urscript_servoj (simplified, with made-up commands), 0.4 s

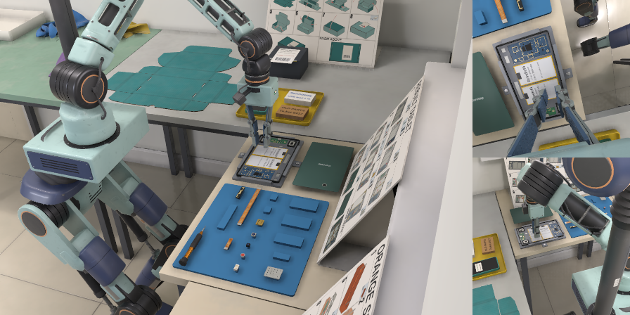R joints -75 47 -63 112 52 55 76, 428 209 831, 0 0 -100, -100 0 0, 20. Torso joints 283. Base. Camera 889 -959 1642, -35 75 -57, 93 37 -8
servoj([-1.3116, 0.8236, -1.1003, 1.9581, 0.9126, 0.9683, 1.3242])
rq_move(218)
set_torso([0.283])
set_base([0.000, 0.000, 0.0000])

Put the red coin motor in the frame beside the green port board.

servoj([-1.1163, 0.7953, -1.1322, 1.9977, 0.8983, 0.9691, 1.1107])
set_torso([0.282])
